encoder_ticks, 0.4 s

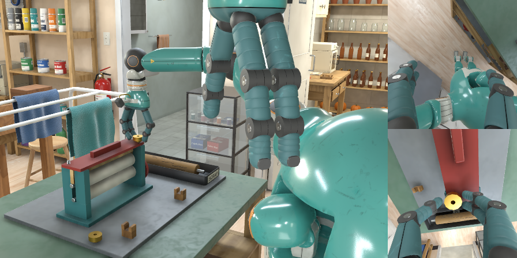R joints 88 117 -89 74 -70 88 -153, 285 -694 1052, 0 0 -100, 62 -78 0, 37, tips 0 -28 145, 12 26 146, -12 26 146. L joints 143 73 -79 96 -44 115 -25, 316 195 1326, 0 0 -100, 0 -100 0, 126, tips 0 75 145, 12 -74 147, -12 -74 147. Torso joints 477. Base. Camera 449 521 1416, -26 -93 -27, -96 27 1
3050,3377,1035,2891,1254,3047,305,37,0,-28,145,12,26,146,-12,26,146,3670,2879,1144,3145,1549,3357,1761,126,0,75,145,12,-74,147,-12,-74,147,477,0,0,2048

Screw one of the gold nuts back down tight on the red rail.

3049,3378,1036,2890,1255,3047,307,29,0,-24,145,12,21,146,-12,22,146,3670,2879,1144,3145,1549,3357,1761,126,0,75,145,12,-74,147,-12,-74,147,477,0,0,2048
